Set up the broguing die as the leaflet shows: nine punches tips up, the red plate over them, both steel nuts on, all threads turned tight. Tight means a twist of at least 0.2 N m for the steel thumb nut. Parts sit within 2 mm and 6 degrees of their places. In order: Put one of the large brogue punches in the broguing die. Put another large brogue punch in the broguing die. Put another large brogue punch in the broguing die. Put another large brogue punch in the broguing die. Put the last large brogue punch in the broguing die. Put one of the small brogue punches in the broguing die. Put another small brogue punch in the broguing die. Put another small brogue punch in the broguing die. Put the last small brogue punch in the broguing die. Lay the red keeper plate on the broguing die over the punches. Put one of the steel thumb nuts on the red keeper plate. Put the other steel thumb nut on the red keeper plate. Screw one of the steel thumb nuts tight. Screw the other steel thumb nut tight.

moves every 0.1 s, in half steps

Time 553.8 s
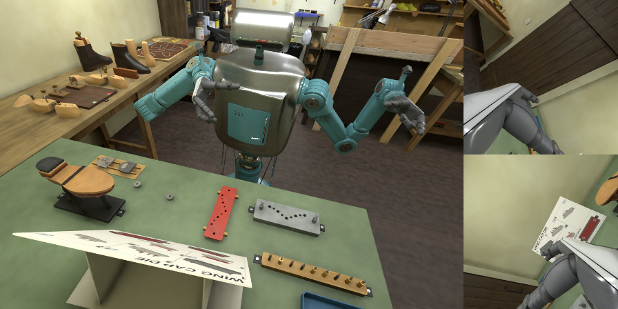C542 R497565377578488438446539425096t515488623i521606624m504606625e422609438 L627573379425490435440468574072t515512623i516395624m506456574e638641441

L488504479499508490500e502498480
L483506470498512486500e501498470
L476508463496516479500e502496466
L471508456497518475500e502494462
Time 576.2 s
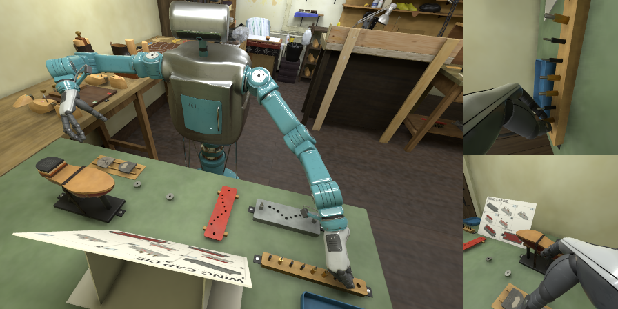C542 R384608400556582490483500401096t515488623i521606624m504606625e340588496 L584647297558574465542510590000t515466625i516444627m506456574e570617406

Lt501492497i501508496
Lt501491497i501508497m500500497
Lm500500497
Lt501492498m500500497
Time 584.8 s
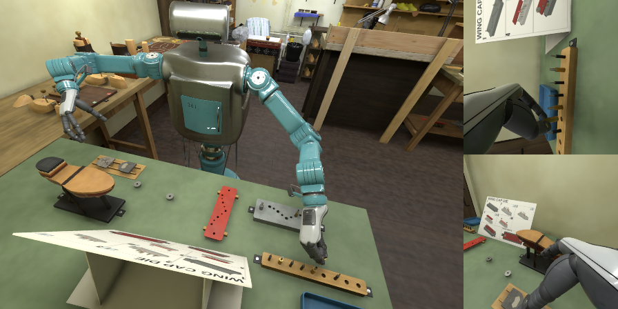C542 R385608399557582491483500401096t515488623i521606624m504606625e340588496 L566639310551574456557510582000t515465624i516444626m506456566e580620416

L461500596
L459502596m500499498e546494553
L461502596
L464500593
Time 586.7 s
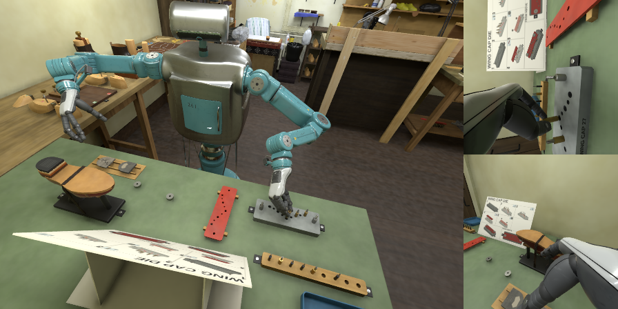C542 R385608400556582490483500401096t515488623i521606624m504606625e340588496 L553643344551574456557510582000t515465624i516445625m506455563e594618434

L500510500
L498508500
hold
L500504500
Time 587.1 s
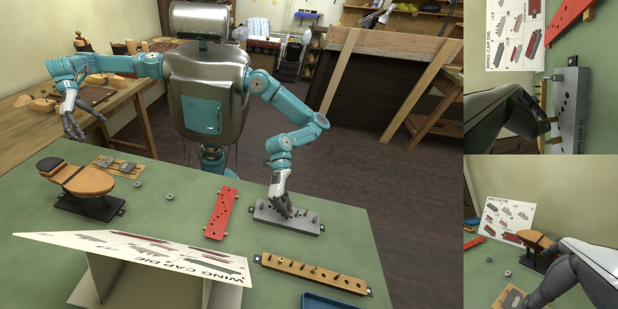C542 R384608400556582490483500401096t515488623i521606624m504606625e340588496 L552644345551574456557510582000t514465624i516444625m506455563e594619434

hold
hold
L500500500
L500496500
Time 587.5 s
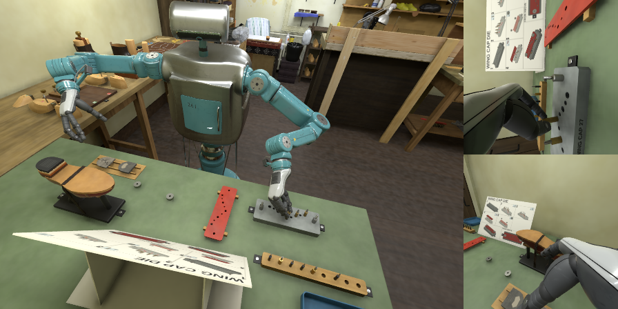C542 R385608400556582491483500401096t515488623i521606624m504606625e340588496 L552644345551574456557510582000t514465624i516444625m506455563e594619434

L502488500
L502482500
L500486500
hold
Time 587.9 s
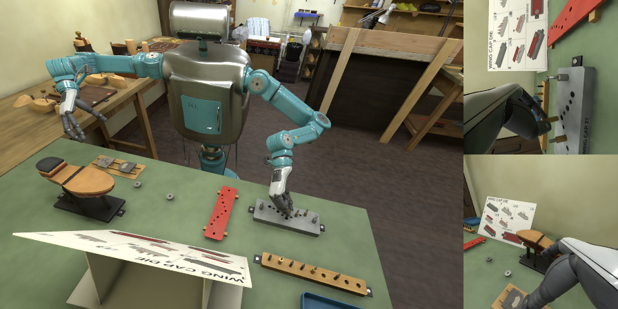C542 R385608400556582490483500401096t515488623i521606624m504606625e340588496 L552641344551574456557510582000t515465624i516445625m506455563e594618434

hold
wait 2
L498504502
L498508504
L500510502
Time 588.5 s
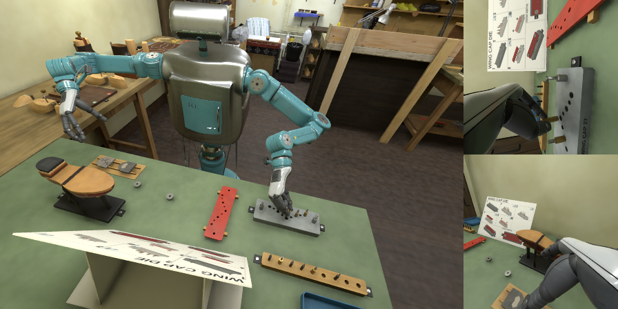C542 R385608400556582491483500401096t515488623i521606624m504606625e340588496 L552642345551574456557510582000t515465624i516445625m506455563e594618434

L500510500
L500510500
L500508500
L500504500
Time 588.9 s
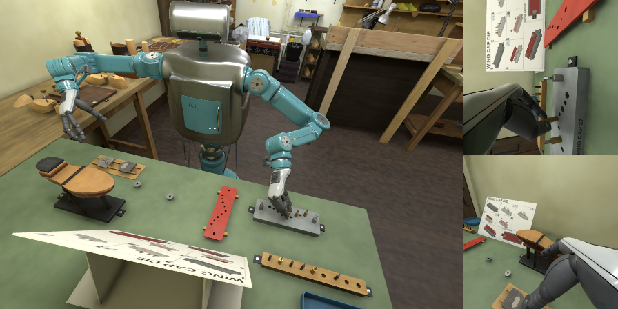C542 R385608400556582490483500401096t515488623i521606624m504606625e340588496 L552643345551574456557510582000t515465624i516445625m506455563e594619435

hold
hold
L500500500
L500494500
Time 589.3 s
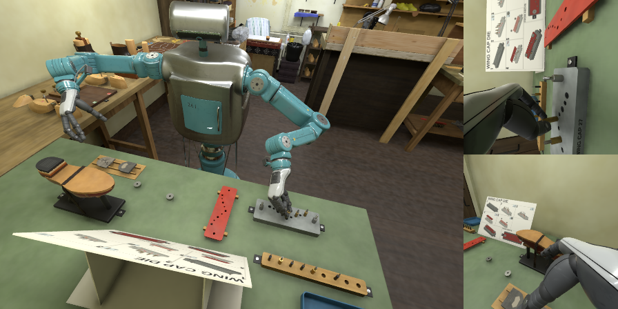C542 R384608400556582490483500401096t515488623i521606624m504606625e340588496 L552644345551574456557510582000t515465624i516444625m506455563e594619435

L500488500
L500482500
L500486500
hold
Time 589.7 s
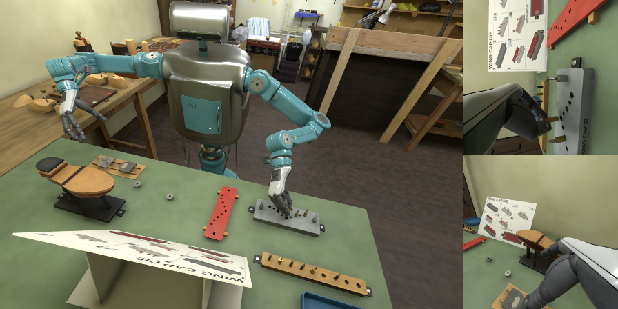C542 R385608400556582490483500401096t515488623i521606624m504606625e340588496 L552641345551574456557510582000t515465624i516445625m506455563e594618434

hold
hold
hold
L502502496
L503506494
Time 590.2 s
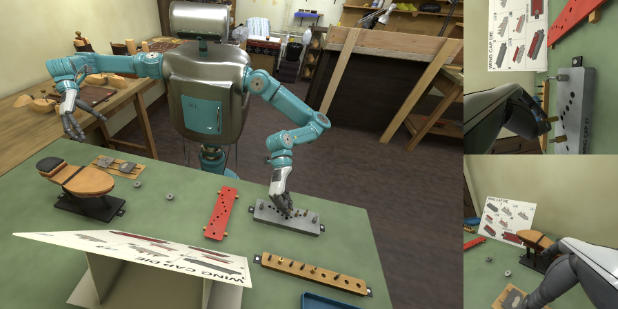C542 R385608400556582490483500401096t515488623i521606624m504606625e340588496 L552641344551574456557510582000t515465624i516445625m506455563e594618434

L502512496
L500518498t501493498i501506498
L500516500
L500510500
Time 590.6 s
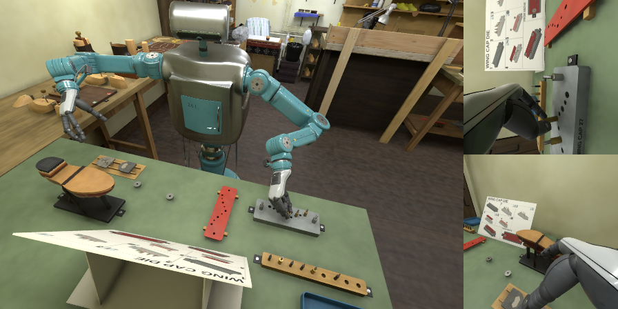C542 R385608400556582491483500401096t515488623i521606624m504606625e340588496 L553644344551574456557509582000t515465624i516444625m506455563e594619434

hold
hold
L500500500
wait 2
L500506500
L500512500
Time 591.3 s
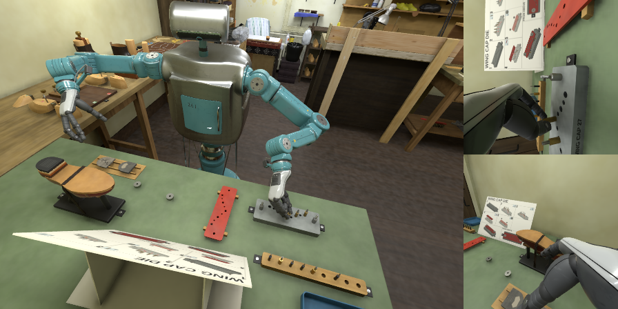C542 R385608400556582490483500401096t515488623i521606624m504606625e340588496 L553645344551574456557510582000t515465624i516444625m506455563e594619435

L500512500
L500510500t501494498i501505498
Lt500498500i500502500
L500504500t500501500i500499500
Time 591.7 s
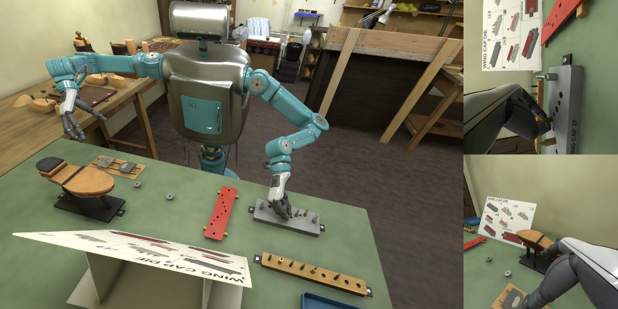C542 R384608400556582490483500401096t515488623i521606624m504606625e340588496 L553647344551574456557510582001t515465624i516443626m506455563e593620435

L500500500t500502500i500499500
L500496500t500502500i500499500
L500478500t500503500i499498500
L500460498t500505500i499494500m500500502
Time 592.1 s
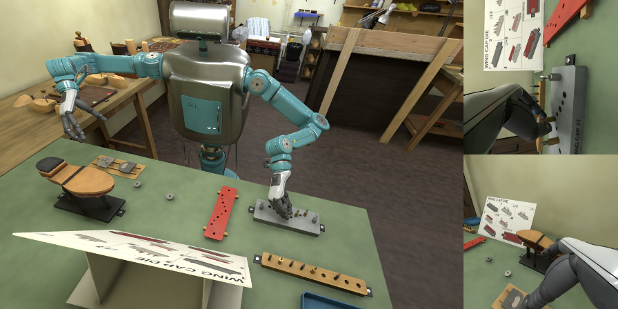C542 R385608400556582491483500401096t515488623i521606624m504606625e340588496 L552644344551574456557510582004t515468624i516442626m506455563e594620435

L503452488t500504500
L507456475t500502500m500501505
L514468449m500502508
L516480425m500501505
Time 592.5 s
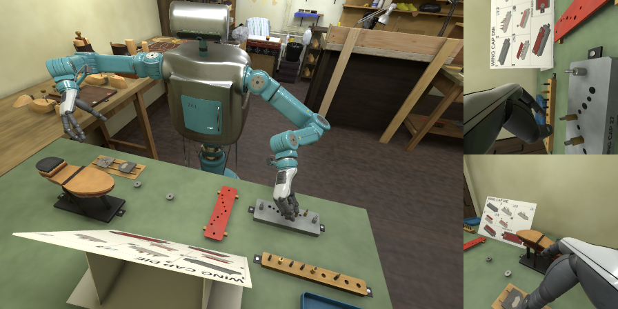C542 R385608400556582490483500401096t515488623i521606624m504606625e340588496 L555636336551574456557509582009t515471624i515436626m506456569e592618430

L520490408
L523496400m500500502
L524498396m500500502
L523502400m500500502
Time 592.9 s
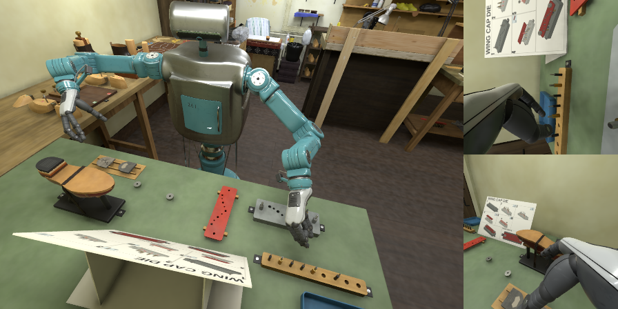C542 R385608400556582490483500401096t515488623i521606624m504606625e340588496 L559635316551574457557509582009t515471624i515436626m506456572e582619418

L520510414m500500502
L515520433m500500502
L508536461
L504548482m500500501
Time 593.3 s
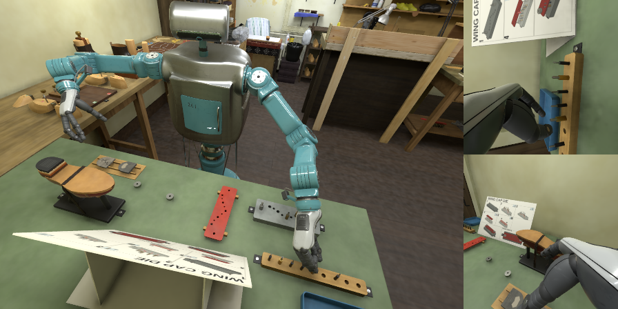C542 R385608400556582490483500401096t515488623i521606624m504606625e340588496 L562640304551574456557509582009t515471624i515436626m506456574e574619410

L503546494
L502534498t500498500i500504500
L500520500t501495500i501506500
Li501506500
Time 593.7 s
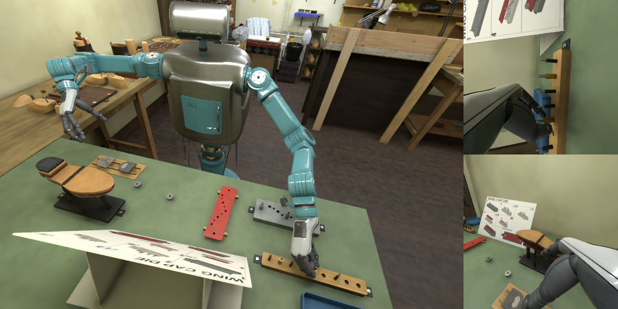C542 R385608400556582490483500401096t515488623i521606624m504606625e340588496 L562647303551574456557510582004t515468624i516440626m507457574e573622411

Lt500496500i501507499
L500500500t500496500i501506500
Lt500499500
Lt500497499i500504499
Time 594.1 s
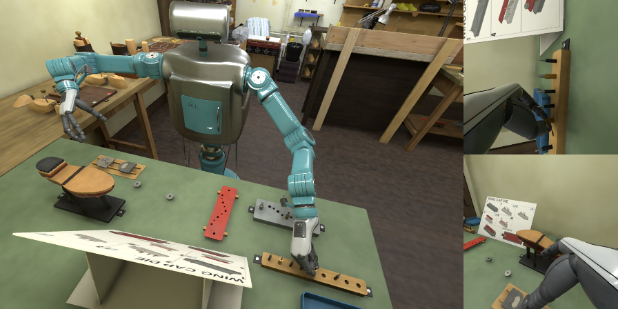C542 R384608400556582490483500401096t515488623i521606624m504606625e340588496 L562647303551574456557510582001t515466625i516444627m507457574e573622411

Lt501493497i501507496m500500497
Lt501492497
Lt501490497i501508497m500500497
Lt501491498m500500497
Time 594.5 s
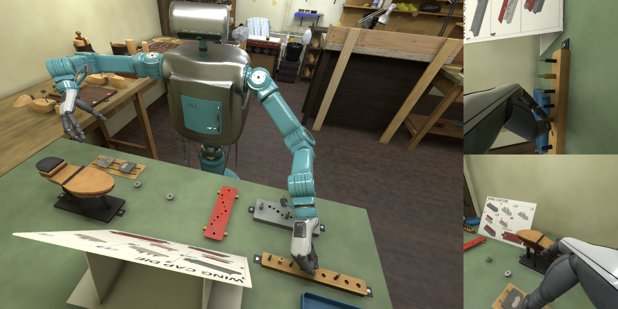C542 R385608400556582491483500401096t515488623i521606624m504606625e340588496 L562647303551574456557510582000t515465624i516444625m507456571e573622411

Lm500500497
L500490500i502509497m500500497
L500474500
L495462509m500500497
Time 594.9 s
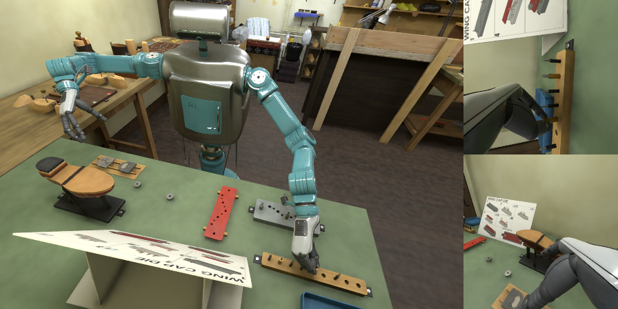C542 R385608400556582491483500401096t515488623i521606624m504606625e340588496 L562643303551574456557510582000t515465624i517445626m507456568e573621411

L487462525
L476472550
L464488574500498500500m500500497
L454498591500496500500
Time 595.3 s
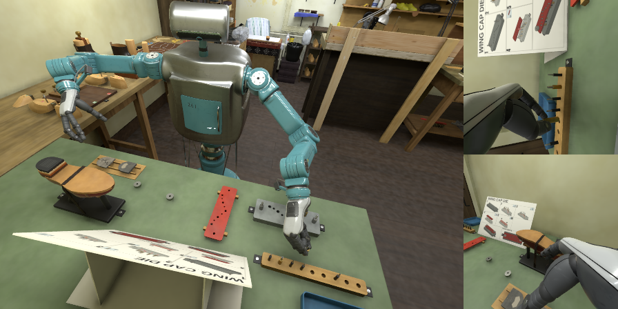C542 R385608400557582491483500401096t515488623i521606624m504606625e340588496 L556639315551574456556510582000t515465624i517445626m507456564e578621415

L451500599
L451500601500496500500m500499499
L453502601
L467502601
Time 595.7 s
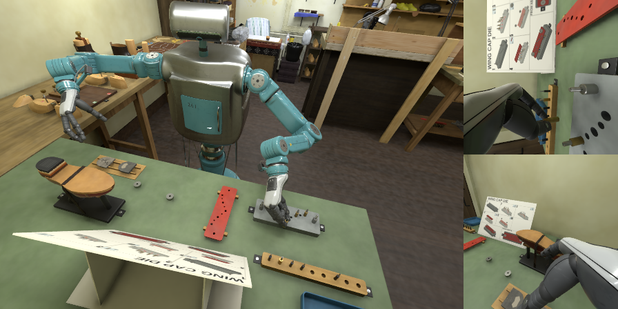C542 R384608400557582491483500401096t515488623i521606624m504606625e340588496 L546639336552574457555510583000t515465624i517445626m507455563e584624424

L487502597502498500500
L501506579e540480541
L505518547
L504520521
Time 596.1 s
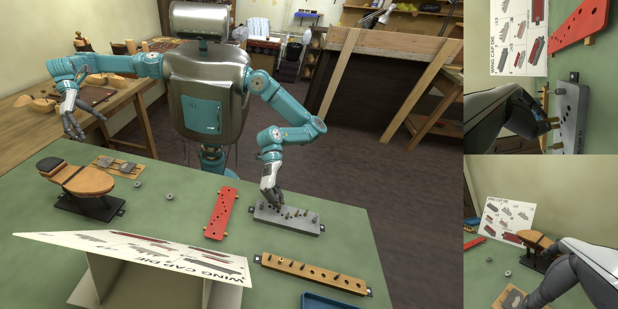C542 R385608400557582490483500401096t515488623i521606624m504606625e340588496 L546641350552574457554510583000t515465624i517445626m507455563e591622432

L501512506
hold
hold
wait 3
Lt502492498
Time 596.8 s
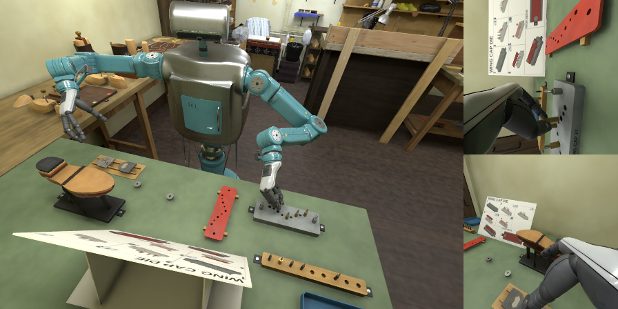C542 R385608400556582491483500401096t515488623i521606624m504606625e340588496 L546642350552574458554510584000t515465624i517445626m507455563e591622433

hold
hold
L500504498
L498508498
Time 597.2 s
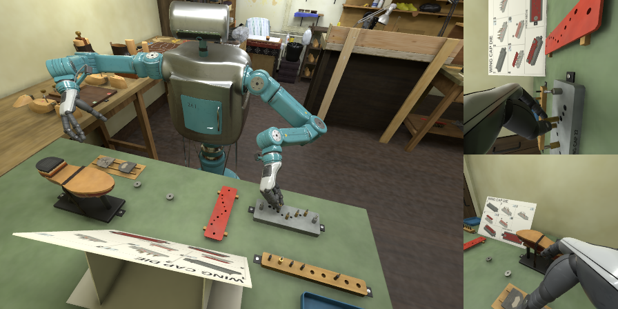C542 R385608400556582490483500401096t515488623i521606624m504606625e340588496 L546642350552574458554510584000t516465624i517445626m507455563e591622433

L498510500
L498508500
L500506500
L500506500
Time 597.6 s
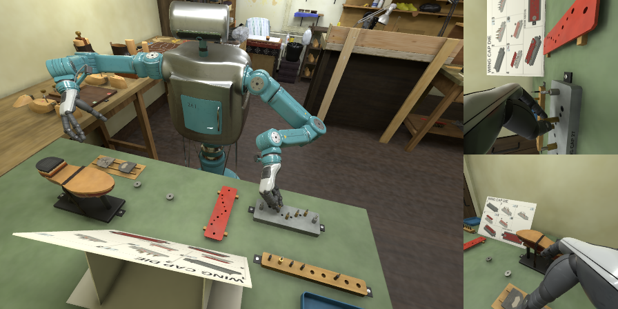C542 R385608400556582490483500401096t515488623i521606624m504606625e340588496 L546644350552574458554510584000t516465624i517445626m507455563e591623433

hold
hold
hold
L500506500
L500512500
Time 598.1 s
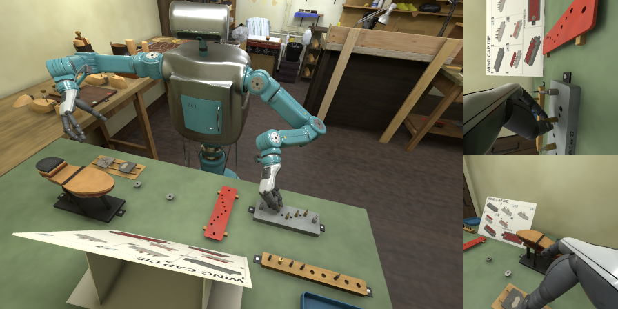C542 R385608400556582490483500401096t515488623i521606624m504606625e340588496 L546644350552574458554510584000t516465624i517445626m507455563e591623433

L500512500
L500510500t502493498i500506498
L500506500t501498499i500502499
Lt500501500i500499500
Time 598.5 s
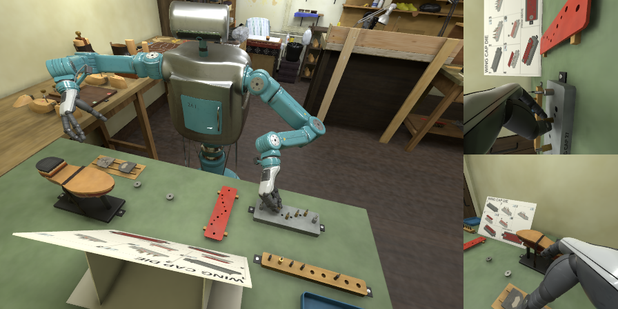C542 R385608400556582491483500401096t515488623i521606624m504606625e340588496 L546647350552574458554510584001t516465624i516445626m507455563e591624434

Lt500501500
L500494500t500502500i500498500
L500476500t500502500i500498500
L500458498t500505500i499493500m500500502
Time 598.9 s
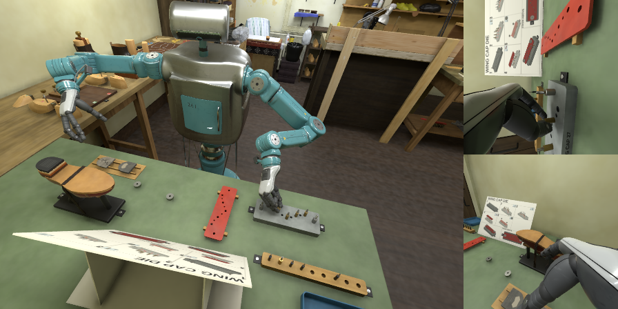C542 R385608400556582491483500401096t515488623i521606624m504606625e340588496 L546645350552574458554510584004t515468624i517443626m507455563e591623434

L499454488t500504500m500500504
L497458472500498500500t500502500m500501504
L492470447500486500500i499498500m500501507
L488482424500474500500t500499500m500500504
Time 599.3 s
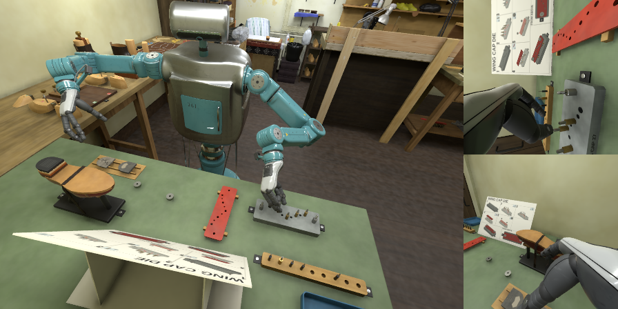C542 R385608400556582490483500401096t515488623i521606624m504606625e340588496 L545636344554574460551510586010t515471624i516436626m507456568e586623426

L485492404500470500500m499499504
L484496394500470500500m500500502
L482500389498470500500m500500502
L484502394498470500500m500500502
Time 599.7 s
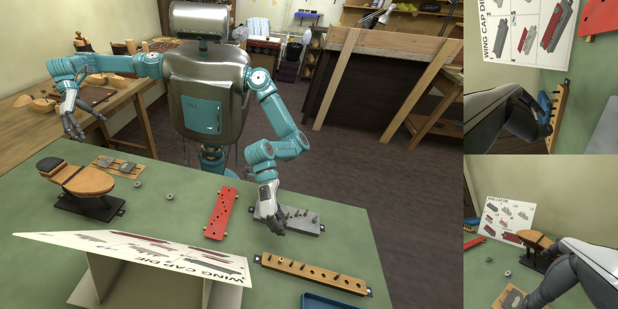C542 R385608400556582491483500401096t515488623i521606624m504606625e340588496 L542635324561574473530509595009t515470624i515436626m507456572e566626409

L486510412498476498500m500500502
L489520434498482498500
L494536459498490500500
L500548480m500500501
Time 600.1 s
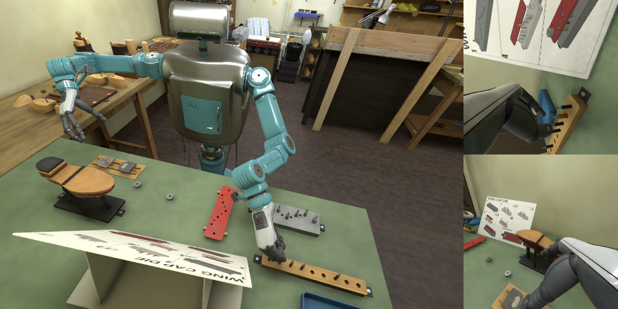C542 R384608400556582490483500401096t515488623i521606624m504606625e340588496 L540639309565574482517509598009t515470624i515436626m507456574e551622401

L503548494
L502536500t500497500i500504500
L500520500t500495500i501506500
L498510500
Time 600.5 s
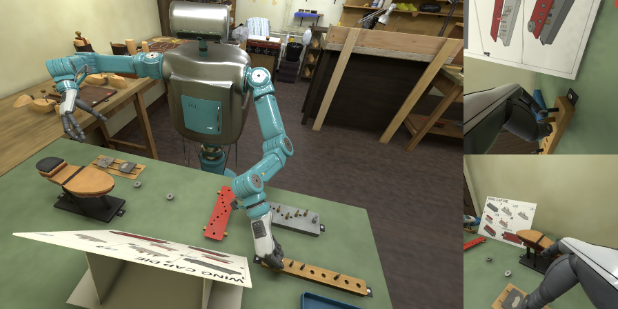C542 R385608400556582491483500401096t515488623i521606624m504606625e340588496 L540646309565574482517510598006t515468624i515439626m507456574e550625402

Lt500495500i501506500
L500502500t500496500i501506500
Li500506500
Lt500497499i500504498m500500499
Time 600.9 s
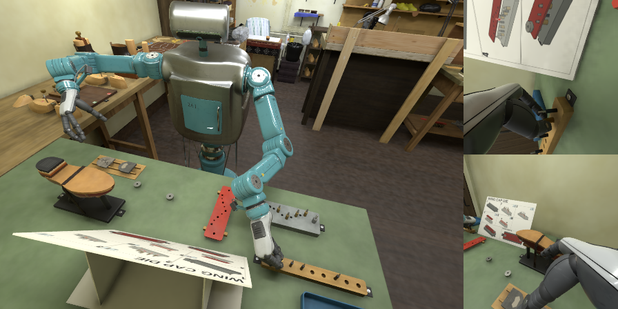C542 R384608400556582490483500401096t515488623i521606624m504606625e340588496 L540647309565574481517510598000t515465625i516443627m507456574e550625402

Lt501493497i501507496m500500497
Lt501491497i501507496
Lt501490497i501509497m500500497
Lm500500497
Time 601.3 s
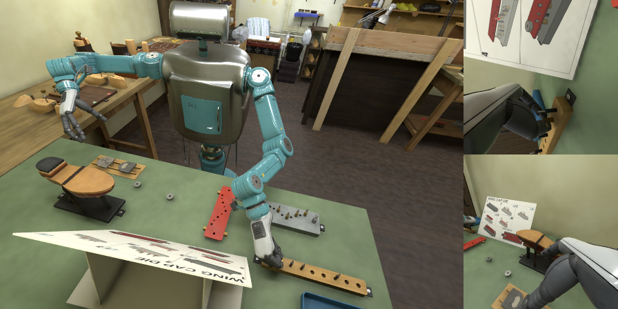C542 R385608400556582491483500401096t515488623i521606624m504606625e340588496 L540647309565574482517510598000t515464624i516444625m507456571e550625402

Lm500500497
L500490500m500500497
L500476500
L499464508m500500497
